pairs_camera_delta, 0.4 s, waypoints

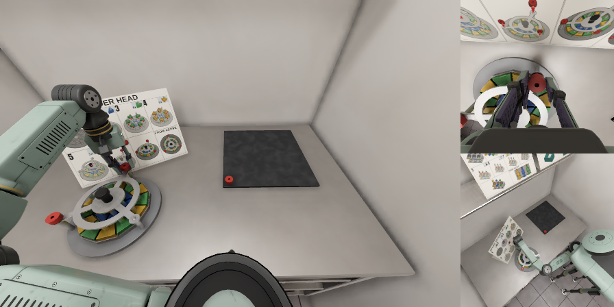R -382 43 554, 0 73 68, 86 -35 38, 30. Base. Camera 509, 0 -73 -68

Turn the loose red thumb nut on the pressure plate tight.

position x=-2 y=-1 z=+0 rotation rx=+0.3 ry=+2.7 rz=+2.8 grip=+15 | base forward=+0 left=+0 turn_left=+0.0
